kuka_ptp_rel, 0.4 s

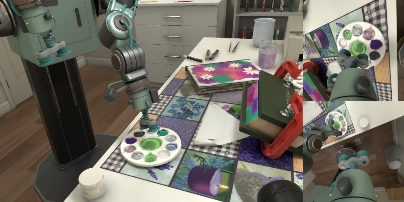R joints 141 26 49 94 64 -43 138, 549 -210 1038, 6 12 -99, 29 -95 -9, 40. L joints 114 -13 42 74 40 -15 87, 632 -44 811, 35 -4 -93, -93 11 -35, 40. Torso joints 568. Camera 1076 -395 1206, -67 56 -48, 67 74 -8

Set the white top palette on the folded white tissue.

L: PTP_REL {A1 -3.52, A2 -1.08, A3 -1.66, A4 -4.14, A5 -1.47, A6 0.17, A7 -1.63}
L: GRIP(0.0)
